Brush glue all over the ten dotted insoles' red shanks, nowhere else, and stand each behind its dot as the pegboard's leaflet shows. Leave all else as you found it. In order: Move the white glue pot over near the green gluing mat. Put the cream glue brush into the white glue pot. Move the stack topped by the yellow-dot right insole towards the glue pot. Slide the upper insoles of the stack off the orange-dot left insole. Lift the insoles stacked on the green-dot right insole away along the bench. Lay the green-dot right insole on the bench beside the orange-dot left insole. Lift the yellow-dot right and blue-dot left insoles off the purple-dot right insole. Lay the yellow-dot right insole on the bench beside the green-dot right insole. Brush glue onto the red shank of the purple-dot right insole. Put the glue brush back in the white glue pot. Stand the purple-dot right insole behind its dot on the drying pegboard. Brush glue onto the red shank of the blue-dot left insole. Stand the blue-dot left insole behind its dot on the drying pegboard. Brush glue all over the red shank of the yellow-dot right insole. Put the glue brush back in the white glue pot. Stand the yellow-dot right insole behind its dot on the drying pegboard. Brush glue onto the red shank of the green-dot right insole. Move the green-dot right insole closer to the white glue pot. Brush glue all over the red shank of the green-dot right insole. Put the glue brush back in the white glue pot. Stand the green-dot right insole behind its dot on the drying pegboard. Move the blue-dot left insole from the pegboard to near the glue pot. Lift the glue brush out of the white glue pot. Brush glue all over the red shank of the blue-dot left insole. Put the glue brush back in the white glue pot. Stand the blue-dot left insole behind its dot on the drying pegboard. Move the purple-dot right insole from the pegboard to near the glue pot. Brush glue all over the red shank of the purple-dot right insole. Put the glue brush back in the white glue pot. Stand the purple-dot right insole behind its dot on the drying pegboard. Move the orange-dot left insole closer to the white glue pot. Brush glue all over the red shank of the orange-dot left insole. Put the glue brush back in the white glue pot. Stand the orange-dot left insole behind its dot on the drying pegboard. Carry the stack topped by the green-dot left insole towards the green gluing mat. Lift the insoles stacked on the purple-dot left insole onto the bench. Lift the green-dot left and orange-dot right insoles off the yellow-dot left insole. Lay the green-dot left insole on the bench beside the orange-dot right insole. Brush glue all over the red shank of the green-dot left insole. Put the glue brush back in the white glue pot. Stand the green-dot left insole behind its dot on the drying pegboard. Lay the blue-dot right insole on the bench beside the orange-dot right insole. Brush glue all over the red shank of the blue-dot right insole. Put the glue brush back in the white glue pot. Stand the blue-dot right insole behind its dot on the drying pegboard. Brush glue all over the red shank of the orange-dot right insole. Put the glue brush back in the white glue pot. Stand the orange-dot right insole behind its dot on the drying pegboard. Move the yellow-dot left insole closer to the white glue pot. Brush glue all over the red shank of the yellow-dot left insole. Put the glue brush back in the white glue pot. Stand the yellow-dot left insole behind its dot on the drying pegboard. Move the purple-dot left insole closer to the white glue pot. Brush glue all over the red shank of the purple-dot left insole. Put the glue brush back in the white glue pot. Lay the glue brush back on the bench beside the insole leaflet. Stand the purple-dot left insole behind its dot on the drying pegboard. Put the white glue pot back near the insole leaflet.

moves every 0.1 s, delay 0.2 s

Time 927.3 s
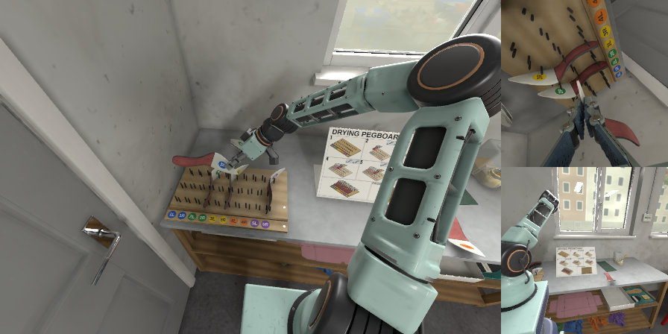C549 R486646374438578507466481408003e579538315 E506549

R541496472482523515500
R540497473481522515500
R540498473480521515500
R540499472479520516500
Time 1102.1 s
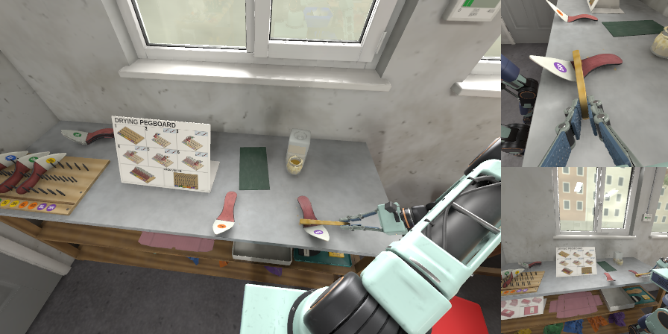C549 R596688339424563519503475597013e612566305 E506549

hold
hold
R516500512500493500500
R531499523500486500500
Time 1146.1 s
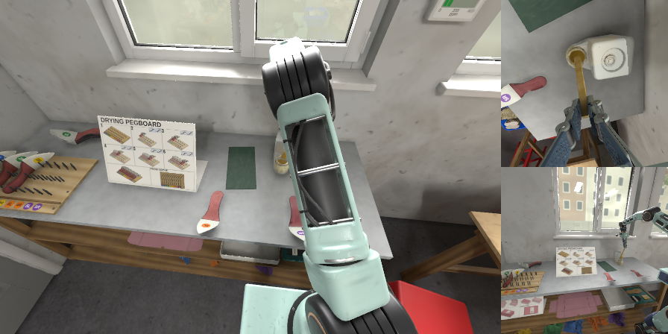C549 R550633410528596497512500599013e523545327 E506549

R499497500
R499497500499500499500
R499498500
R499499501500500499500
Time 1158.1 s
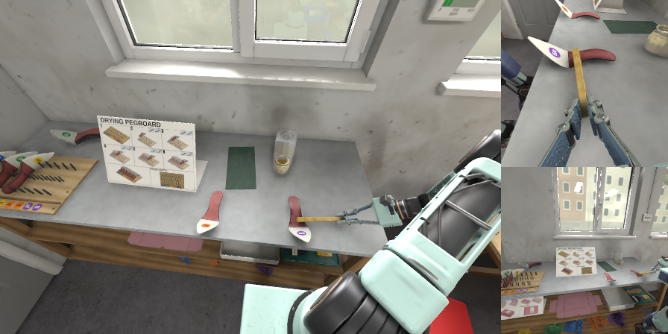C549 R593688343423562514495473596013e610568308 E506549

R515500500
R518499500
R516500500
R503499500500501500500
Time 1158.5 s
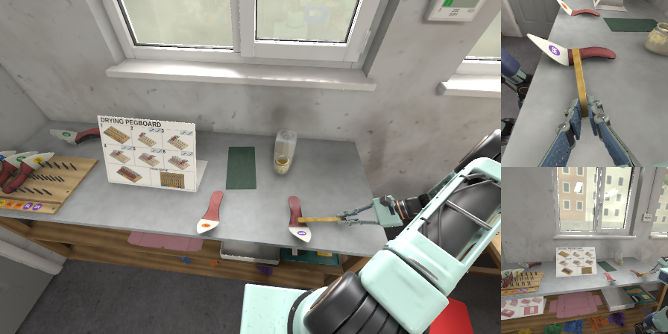C549 R595688344424564514495473596013e611568308 E506549

R488497500
R480498500
R481500500
R490502500
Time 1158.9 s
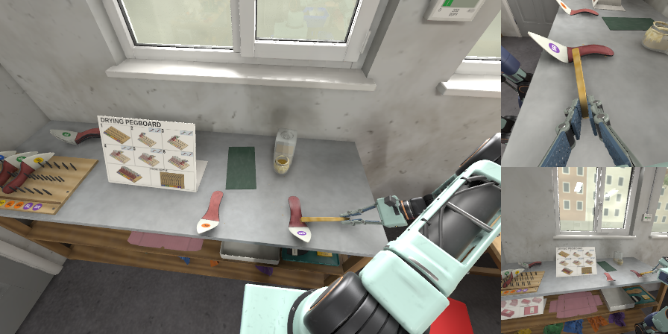C549 R597688344424564515496473596013e611568307 E506549

R500502500
R509501500500500499500
R515500500
R518500500
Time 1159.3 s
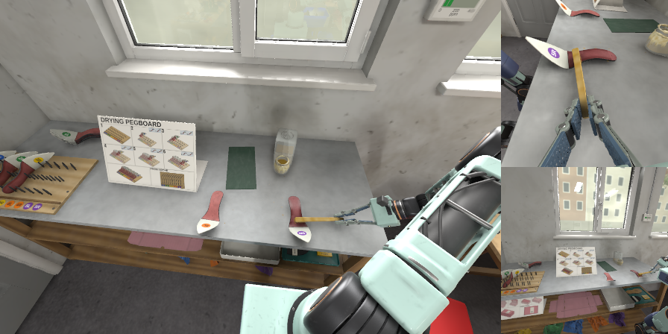C549 R592688343424564514496473596013e610567308 E506549

R516500500
R502499500
R488497500
R481498500
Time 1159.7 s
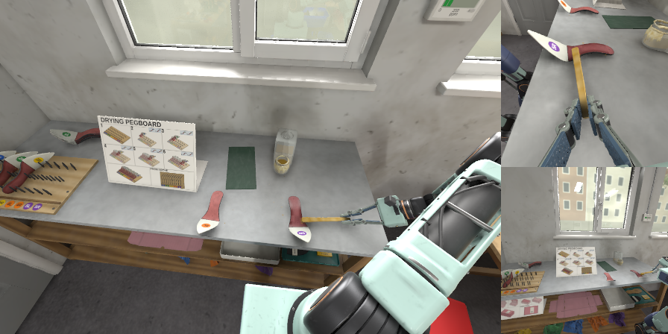C549 R599688344425564514495473596013e612569307 E506549

R482500500
R490502500500500500500
R499502500500500499500
R508502500
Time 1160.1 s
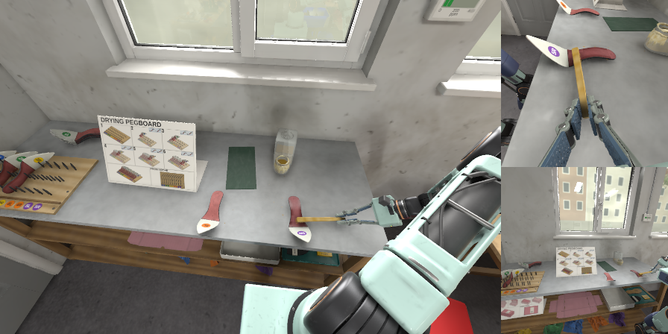C549 R593688343425565515495473596013e610566307 E506549

R515501500
R519500500
R516499500500500499500
R502498500
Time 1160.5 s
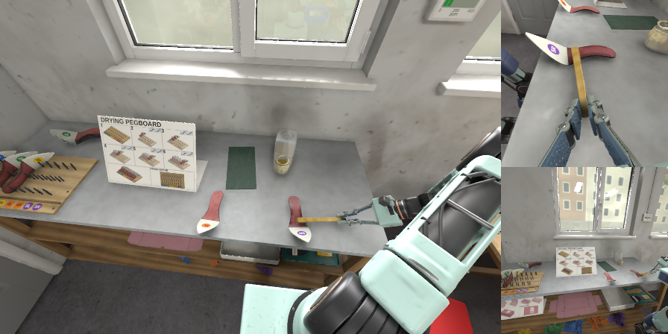C549 R595688344426565515495473596013e611567307 E506549

R488497500
R481498500
R482500500
R489502500
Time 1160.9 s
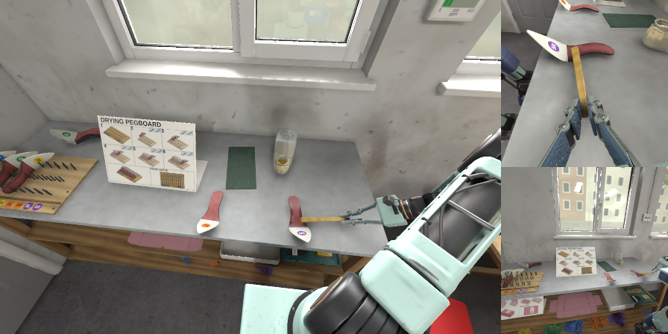C549 R597688344426566515495473596013e611566307 E506549

R499502500500501500500
R509501500
R516500500
R518500500500500499500
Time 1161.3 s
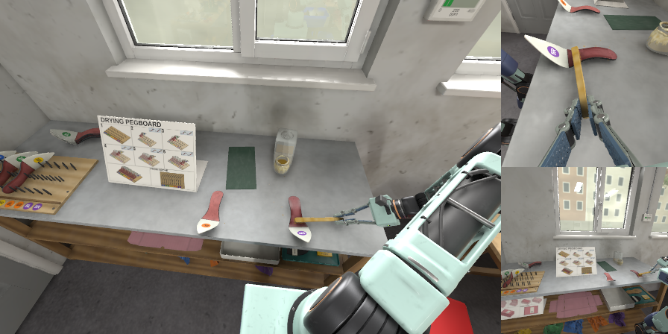C549 R592688343427566515495473596013e609564308 E506549

R516500500
R502498500
R488497500
R481498500
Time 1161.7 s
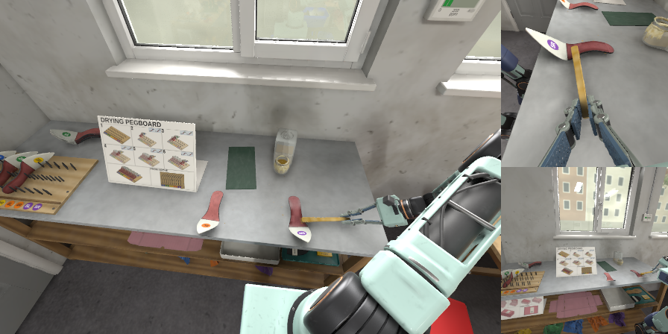C549 R599688344427567515495473596013e611567307 E506549

R481501499
R489502500500500500500
R500502501
R509501500
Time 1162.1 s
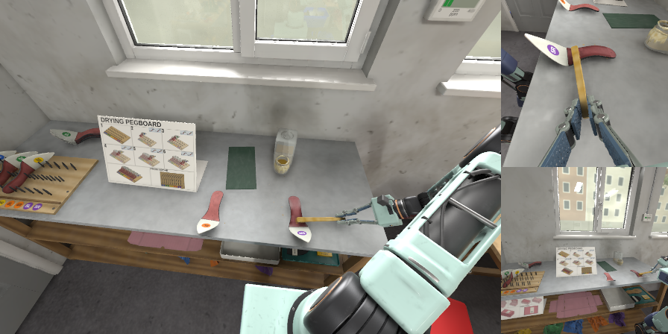C549 R592688343427567515495473596013e609563307 E506549

R515500499500500499500
R519500499
R516500501
R501493515496501500500
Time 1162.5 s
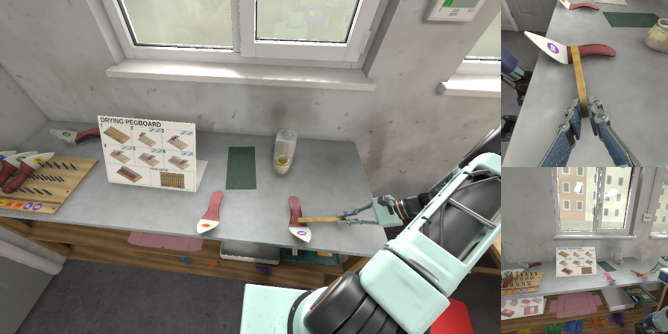C549 R595688343428568515495473596013e610564307 E506549

R486485529493501499500
R486488524
R494496509
R501499500500500501500
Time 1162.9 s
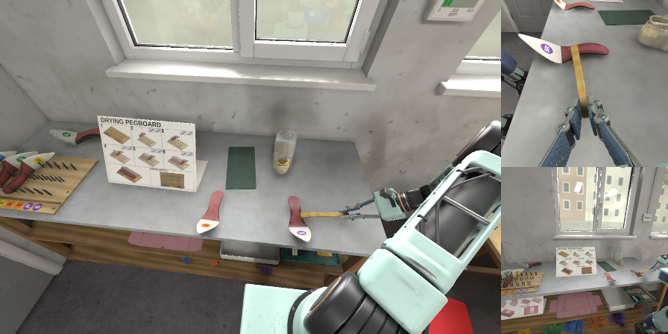C549 R596685350429569512496478597013e607564310 E506549

hold
hold
R494500514485500499500
R489500527469500498500
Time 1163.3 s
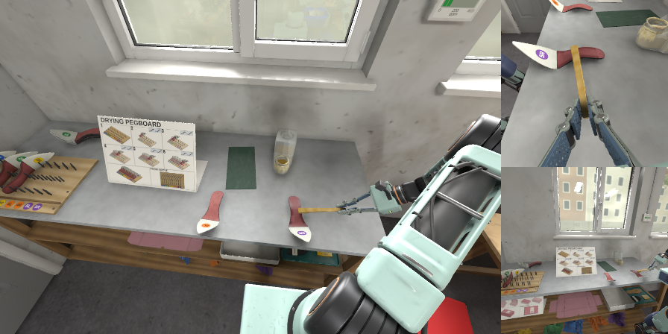C549 R595684352429569511495480598013e605563312 E506549

R486501533465500498500
R491502522476500498500
R497503511488500499500
R499504512496501499500
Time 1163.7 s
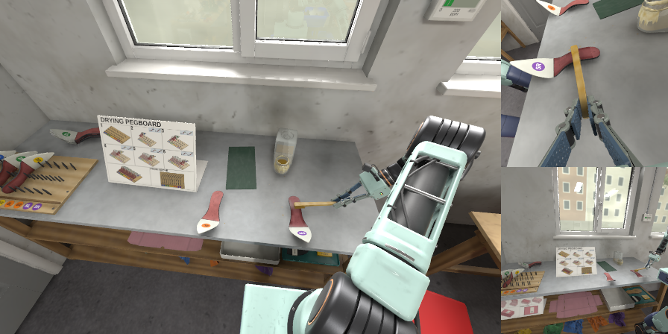C549 R592684360430570486495515599013e595574324 E506549

R499504517
R499504520
R499504521
R500505522501500499500
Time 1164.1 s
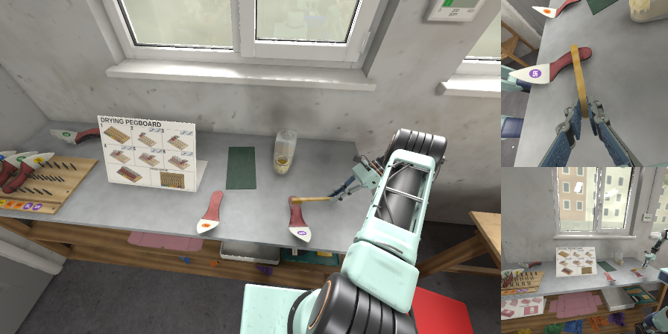C549 R590685367432570478495526596013e592584329 E506549

R499505519
R499497500502500500500
R501490479
R502488464503500500500
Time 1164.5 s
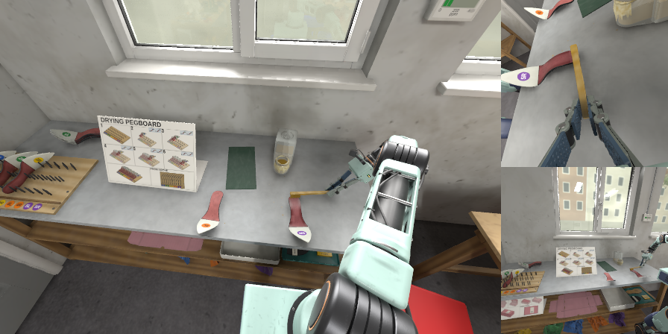C549 R590687376433570478495526596013e591594330 E506549

R500494463
R500499480499499500500
R501503500496499499500
R500505514496499499500
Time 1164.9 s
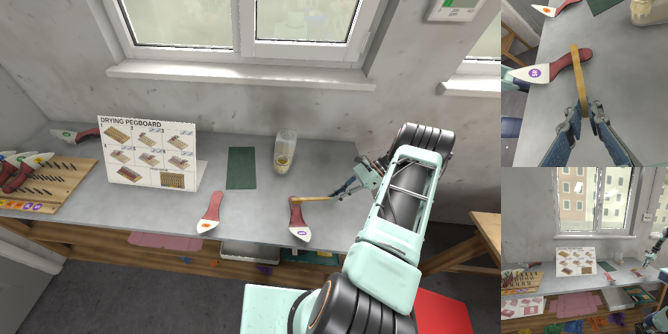C549 R590684364432571481496522597013e593577328 E506549

R499505519
R499504520
R500504520500501499500
R500505521501500499500
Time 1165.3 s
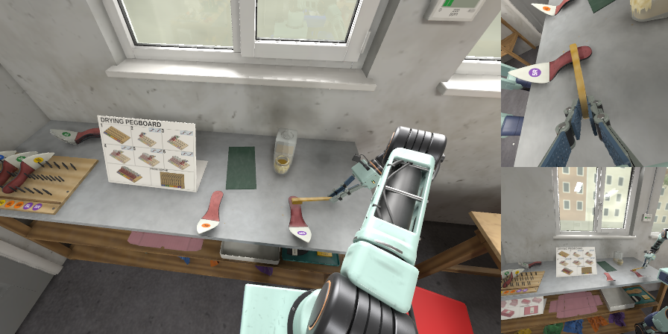C549 R590685367433571477495526596013e592583329 E506549

R499505519502500499500
R500498501
R501489479502501500500
R502488464503500500500
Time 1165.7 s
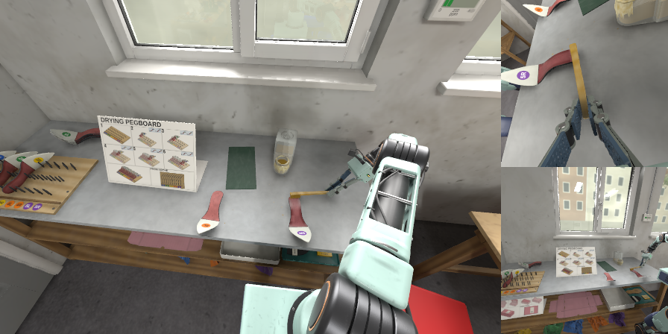C549 R590687376434572478495525597013e591592331 E506549

R500493462502499500500e500462493
R500499481499499500500e498488499
R500503502496500500500
R500506514496499499500
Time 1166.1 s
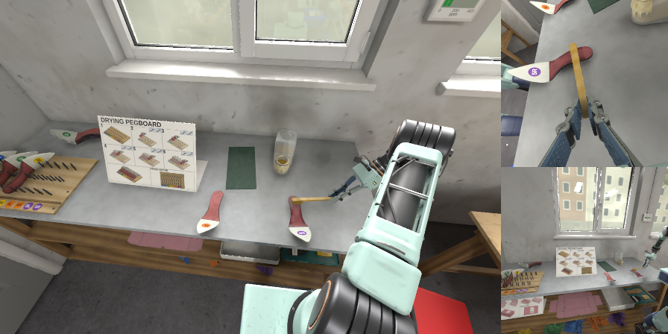C549 R590684364434573481496522598013e591575328 E506549

R499506519
R499504520
R500504519
R500505521501501499500
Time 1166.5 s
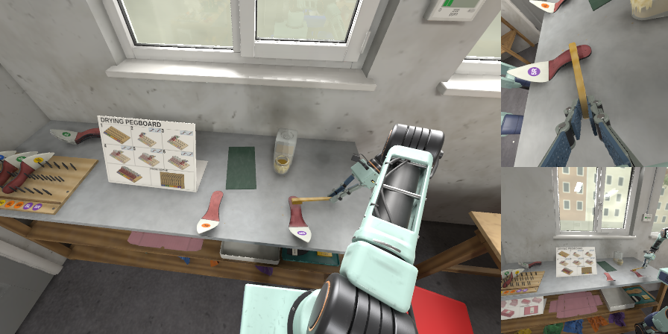C549 R590685366435572477495526596013e590581330 E506549

R499504519
R500497501501500500500
R501490479502500500500
R501489464503500500500
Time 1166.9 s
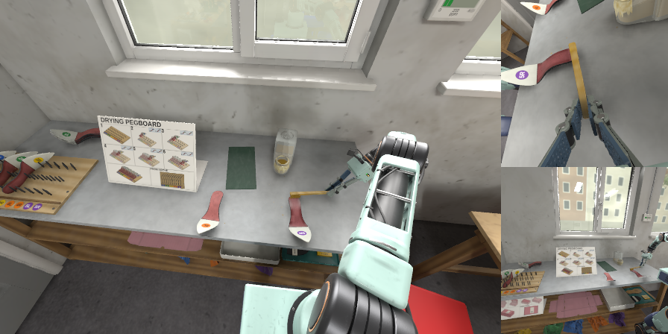C549 R590687375436573478495526597013e590590331 E506549

R500493462503500500500
R500499480499499500500
R501503501495499499500
R500506515
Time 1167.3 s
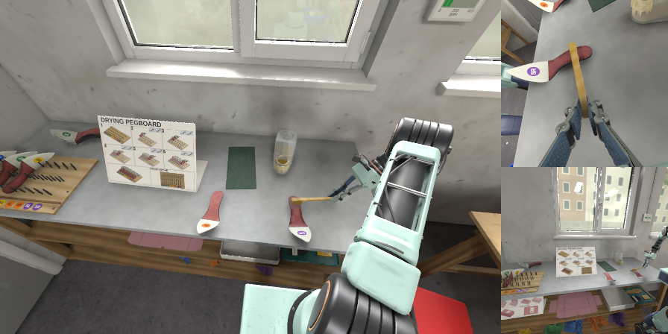C549 R590684364435574481496521598013e591573328 E506549

R500505519
R499504519500500499500
R499504520
R499505522501500499500
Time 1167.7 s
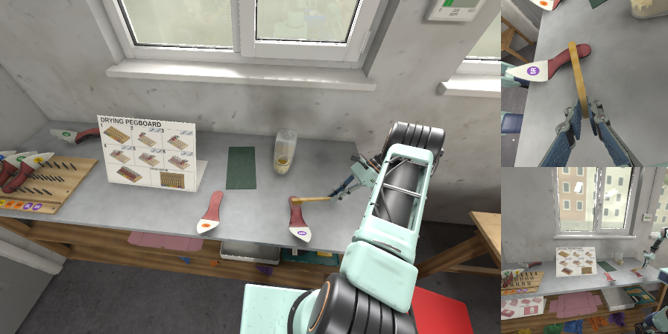C549 R590685366436574477495526596013e590580330 E506549

R500504519
R500497500502500500500
R501490479
R501489464503501500500
